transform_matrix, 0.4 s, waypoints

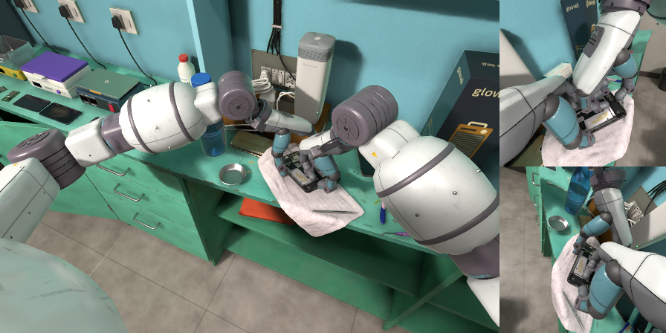R 692 -129 77, -19 -19 -96, 69 68 -27, 7, tips 24 37 133, 27 75 135, 9 55 88. L 744 -67 68, -21 -24 -95, -72 70 -1, 69, tips 22 -14 153, 30 -103 154, 6 -104 154. Camera 235 -148 671, 59 25 -77, 34 -94 -5
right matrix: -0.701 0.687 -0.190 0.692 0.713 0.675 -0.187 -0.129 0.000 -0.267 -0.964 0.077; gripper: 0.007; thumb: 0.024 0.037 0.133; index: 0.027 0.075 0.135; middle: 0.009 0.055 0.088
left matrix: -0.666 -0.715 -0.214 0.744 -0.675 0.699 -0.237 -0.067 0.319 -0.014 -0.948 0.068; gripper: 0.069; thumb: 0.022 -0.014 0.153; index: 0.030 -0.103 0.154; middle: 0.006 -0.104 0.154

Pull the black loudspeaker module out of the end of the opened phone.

right matrix: -0.701 0.705 -0.109 0.692 0.713 0.693 -0.108 -0.130 0.000 -0.153 -0.988 0.078; gripper: 0.004; thumb: 0.024 0.039 0.132; index: 0.027 0.072 0.134; middle: 0.009 0.055 0.086
left matrix: -0.664 -0.716 -0.214 0.744 -0.676 0.698 -0.238 -0.067 0.319 -0.013 -0.948 0.069; gripper: 0.054; thumb: 0.025 -0.054 0.145; index: 0.030 -0.078 0.151; middle: 0.006 -0.089 0.151
